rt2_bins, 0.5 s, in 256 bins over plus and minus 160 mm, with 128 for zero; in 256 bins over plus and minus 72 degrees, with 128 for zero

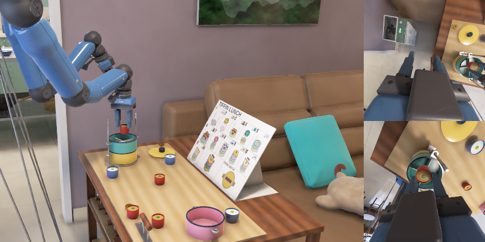R 472 151 972, 0 -1 -100, 80 -60 0, 40. L 485 382 1108, 41 16 -90, 2 -99 -17, 51. Base. Camera 3 -1484 1539, 39 87 -31, 91 -40 3

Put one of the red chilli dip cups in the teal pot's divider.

0 126 136 127 128 128 129 168 128 128 128 128 128 128 117 128 128 128
